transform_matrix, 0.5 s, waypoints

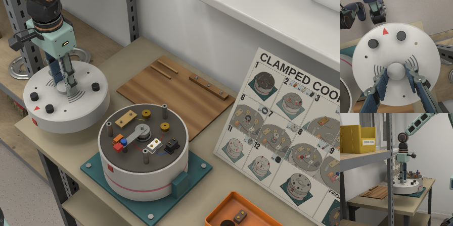R 396 231 888, 1 0 -100, -11 99 0, 40. Base. Camera 43 -602 1754, 42 51 -75, 76 -65 -2
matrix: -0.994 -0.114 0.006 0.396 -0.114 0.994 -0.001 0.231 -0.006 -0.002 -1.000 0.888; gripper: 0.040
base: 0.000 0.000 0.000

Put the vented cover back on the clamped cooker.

matrix: -0.994 -0.113 0.003 0.413 -0.113 0.994 -0.003 0.157 -0.003 -0.003 -1.000 0.976; gripper: 0.031
